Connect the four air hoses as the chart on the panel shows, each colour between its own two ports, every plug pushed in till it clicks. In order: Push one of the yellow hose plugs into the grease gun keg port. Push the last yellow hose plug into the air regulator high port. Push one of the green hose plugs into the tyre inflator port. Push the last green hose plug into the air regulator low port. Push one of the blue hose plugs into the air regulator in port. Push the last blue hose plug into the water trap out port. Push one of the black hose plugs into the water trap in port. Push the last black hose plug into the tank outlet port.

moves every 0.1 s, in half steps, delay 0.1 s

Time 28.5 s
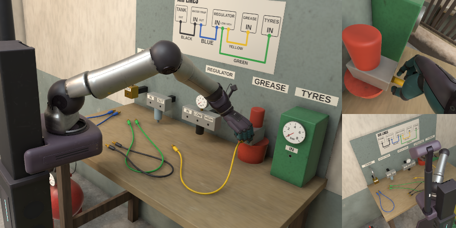C521 R581640557524593527574500433016t515525625i515569625m507544574r490541566l479539560e498551499

hold
hold
hold
hold
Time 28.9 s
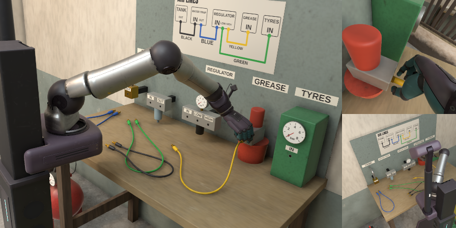C521 R581640557524593527574500433016t515525625i515569625m507544574r490541566l479539560e498551499

hold
hold
hold
hold
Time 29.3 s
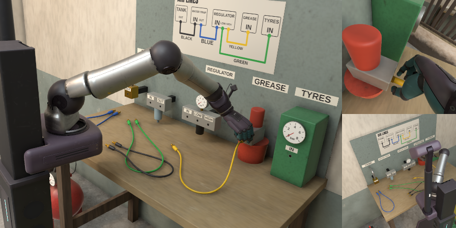C521 R581640557524593527574500433016t515525625i515569625m507544574r490541566l479539560e498551499

hold
hold
hold
hold
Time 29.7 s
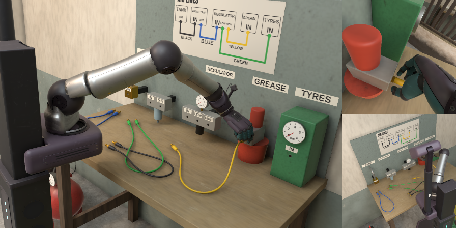C521 R581640557524593527574500433016t515525625i515569625m507544574r490541566l479539560e498551499

hold
hold
hold
hold
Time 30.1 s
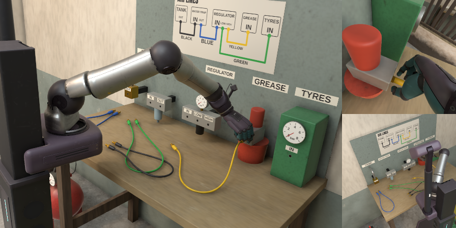C521 R581640557524593527574500433016t515525625i515569625m507544574r490541566l479539560e498551499

hold
hold
hold
hold
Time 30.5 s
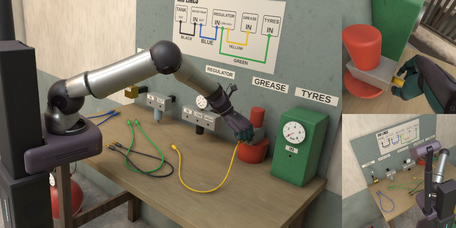C521 R581640557524593527574500433016t515525625i515569625m507544574r490541566l479539560e498551499

hold
hold
hold
R490478491
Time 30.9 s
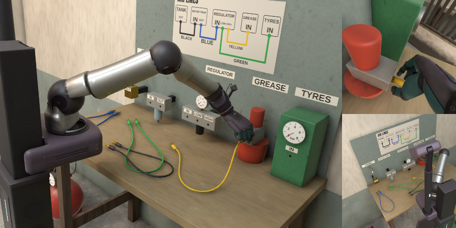C521 R581640557524593527574500433016t515525625i515569625m507544574r490541566l479539560e498551499

R480458482
R464446480500496500500
R446448484500490500500
R419466500500476500500
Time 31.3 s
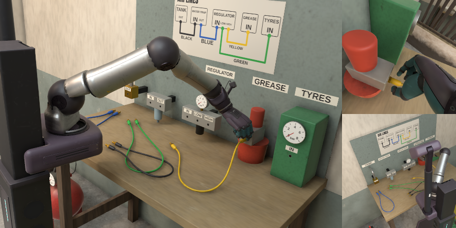C521 R579636555524593527574500433016t515525625i515569625m507544574r490541566l479539560e496547497

R393486514502460499500
R371502527502444499500e453452449
R361510535504434499500e453460443
R359514536504426499500e457470442
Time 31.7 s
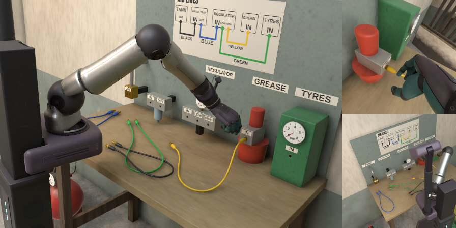C521 R565632557520593531585500447016t515525625i515569625m507544574r490541566l479539560e489538490

R363518537504424499500e463482443
R369526535504422499500e473498444
R378536533506424501500e488516443
R394550529506430501500
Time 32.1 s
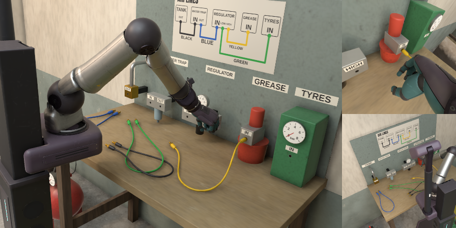C521 R543635563506592538599499485016t515525625i515569625m507544574r490541566l479539560e483534482

R409560526506436501500
R424570522504444501500
R436576517504452501500
R449572514504462501500
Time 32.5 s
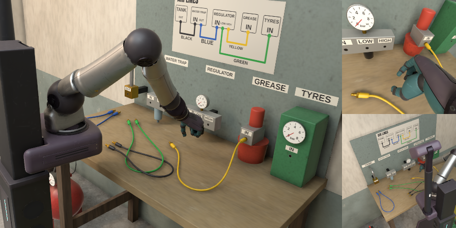C521 R526646567490591539597500525016t515525625i515569625m507544574r490541566l479539560e486544472

R460560511502472500500
R476538506
hold
hold
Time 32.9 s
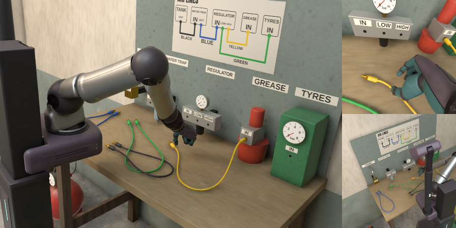C521 R520655569484591538592500539016t515525625i515569625m507544574r490541566l479539560e490553470

hold
hold
hold
hold
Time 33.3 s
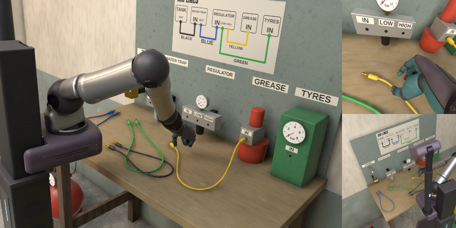C521 R519655569484591538592500539016t515525625i515569625m507544574r490541566l479539560e490553470

hold
hold
hold
hold
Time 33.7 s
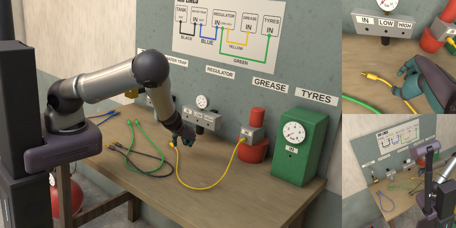C521 R519655569484591538592500539016t515525625i515569625m507544574r490541566l479539560e490553470

hold
hold
hold
hold
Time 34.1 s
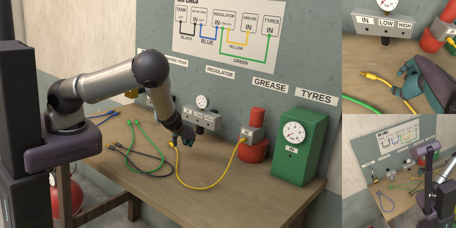C521 R519655569484591538592500539016t515525625i515569625m507544574r490541566l479539560e490553470

hold
hold
hold
hold
